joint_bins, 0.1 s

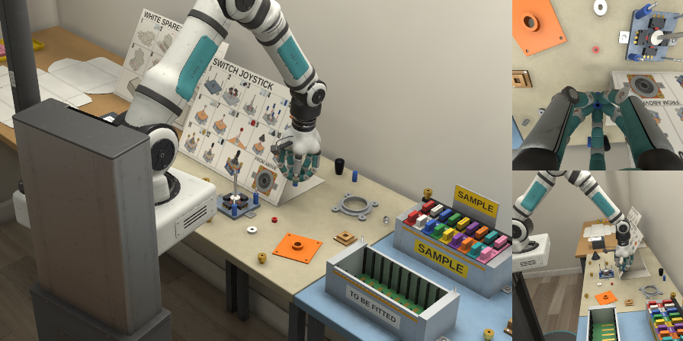R joints 8 38 108 9 37 -43, 562 -48 908, -1 9 -100, 88 47 3, 8, tips 0 -13 145, 13 -4 144, 7 10 144, -7 8 144, -11 -4 144. Torso joints 746. Base. Camera -980 -1042 2034, 69 50 -52, 59 -81 0

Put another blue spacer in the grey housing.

120 122 135 127 127 119 0 128 128 128 128 128 128 128 128 128 128 128 128 128 128 128 128 128 128 128
